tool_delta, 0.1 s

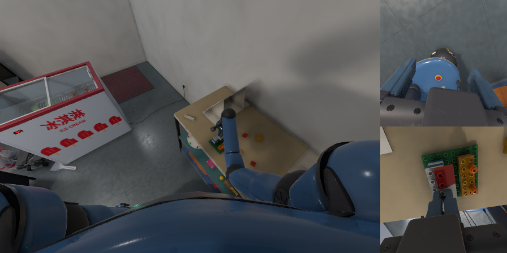R 215 781 440, 0 100 0, 59 0 -80, 9. L -459 1081 -30, 0 100 0, 6 0 100, 94. Base. Camera 1732, 0 84 55, 100 0 0

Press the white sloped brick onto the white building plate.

R500500509500500500492 L500501500 B500500500
